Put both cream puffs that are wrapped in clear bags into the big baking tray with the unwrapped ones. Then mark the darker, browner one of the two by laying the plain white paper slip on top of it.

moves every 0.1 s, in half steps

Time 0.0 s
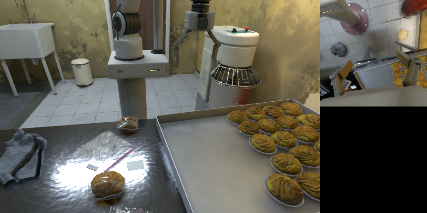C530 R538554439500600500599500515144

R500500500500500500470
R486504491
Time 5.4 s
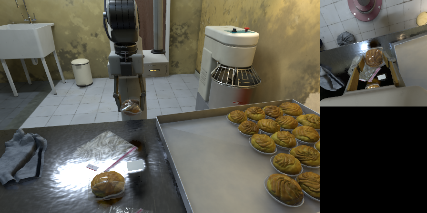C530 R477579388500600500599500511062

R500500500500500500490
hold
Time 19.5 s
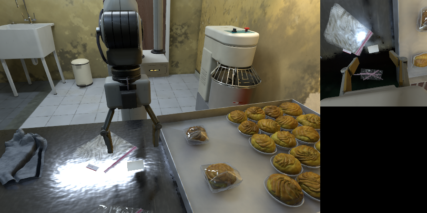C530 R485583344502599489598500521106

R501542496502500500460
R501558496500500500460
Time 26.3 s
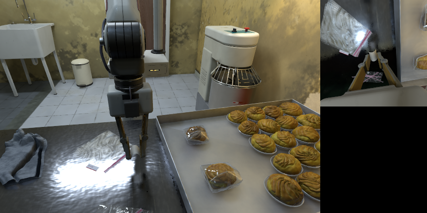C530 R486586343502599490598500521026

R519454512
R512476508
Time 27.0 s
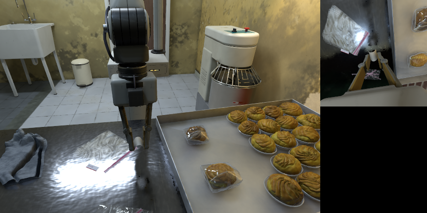C530 R488581344502600490598500521026

R547484531
R576476547
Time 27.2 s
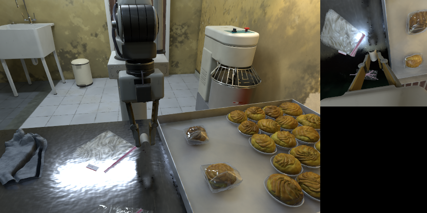C530 R494579348502599490598500521026

R587478555
R597482561
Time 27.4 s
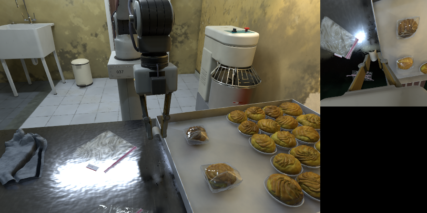C530 R502577353502599490598500521026

R599488563
R602492564
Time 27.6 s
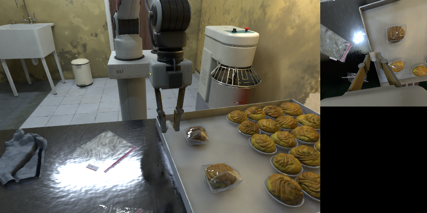C530 R512576359502599490598500521026

R599498563
R592508558
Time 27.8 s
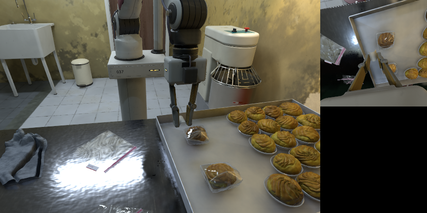C530 R521576365502599490598500521026

R580520550
R561534538
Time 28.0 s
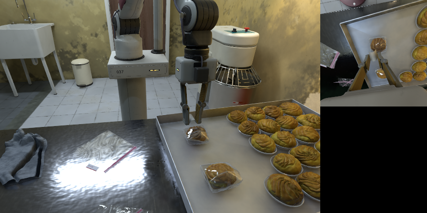C530 R528578369502599490598500521026

R542544526
R521544514
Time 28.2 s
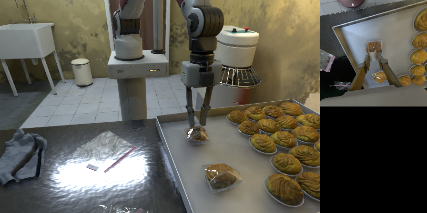C530 R532583372502600490598500521026

R509536506
R500522502
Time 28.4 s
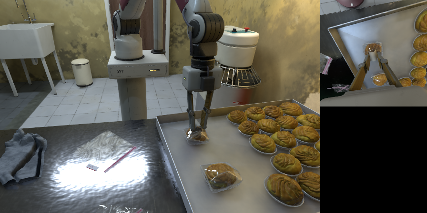C530 R532586372502600490598500521026

R500510500
hold
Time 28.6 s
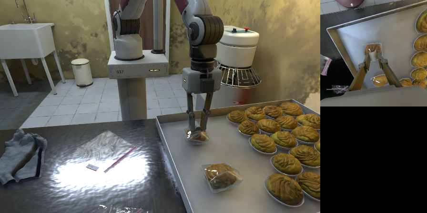C530 R532586372502600490598500521026

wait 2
R500500500500500500540
R500500500500500500540
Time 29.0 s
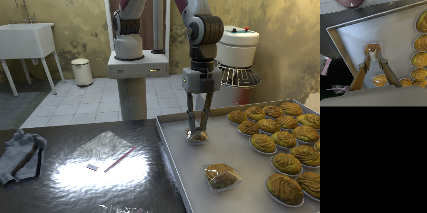C530 R532586372502600490598500521026

R500500500500500500540
R500500500500500500540
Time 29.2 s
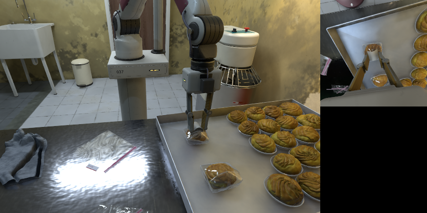C530 R532586372502600490598500521044

R500500500500500500540
R500500500500500500540
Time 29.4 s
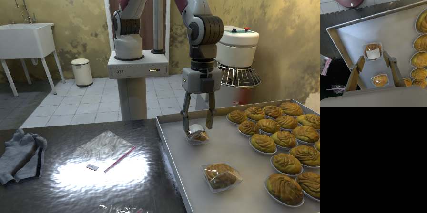C530 R532586372502600490598500521066

R500500500500500500540
R500500500500500500540
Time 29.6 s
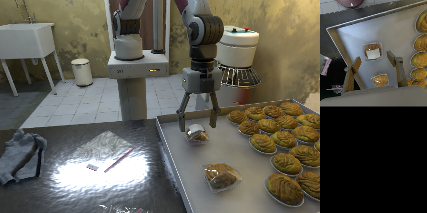C530 R532586372502600490598500521105

R500500500500500500540
R500500500500500500534
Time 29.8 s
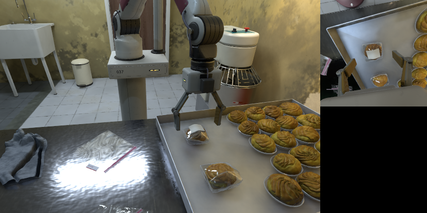C530 R532586372502600490598500521135

hold
hold
R500496500
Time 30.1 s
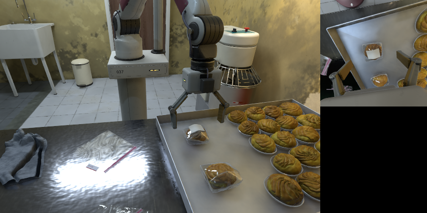C530 R532586372502600490598500521144

R498480502
R499458504
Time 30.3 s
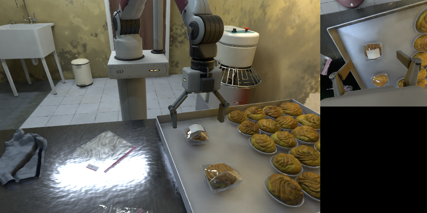C530 R532585372502600490598500521144

R497434507
R498422509
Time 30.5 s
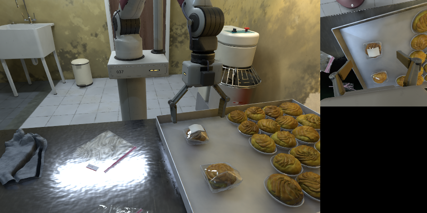C530 R532580372502599490598500521144

R498418509
R500424508
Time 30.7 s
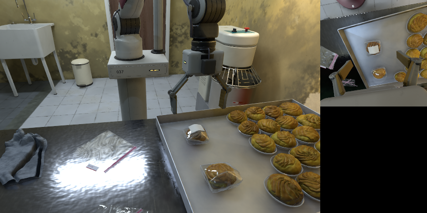C530 R532572373502599490598500521144

R499436506
R499448504
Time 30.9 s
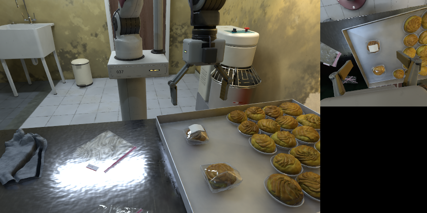C530 R532565374502599490598500521144

R498470502
R500486502
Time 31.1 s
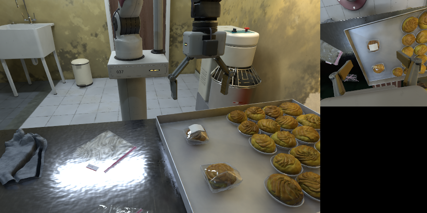C530 R532562374502599490598500521144

hold
hold
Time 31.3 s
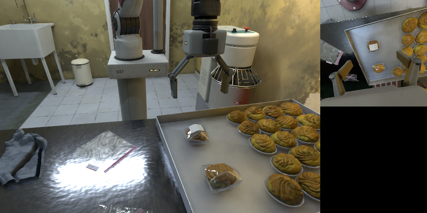C530 R532561374502599490598500521144

hold
hold
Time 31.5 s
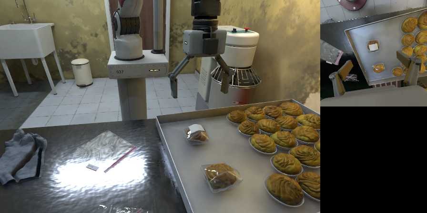C530 R532561374502600490598500521144

hold
hold
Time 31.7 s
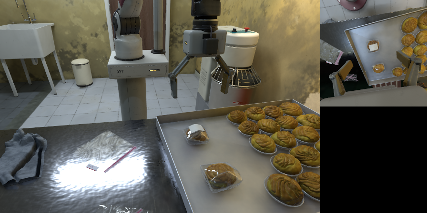C530 R532561374502600490598500521144

hold
hold
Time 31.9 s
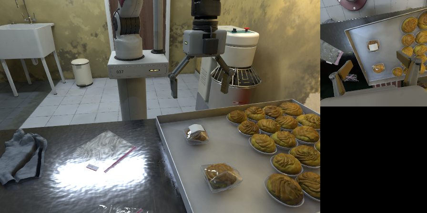C530 R532561374502600490598500521144

done
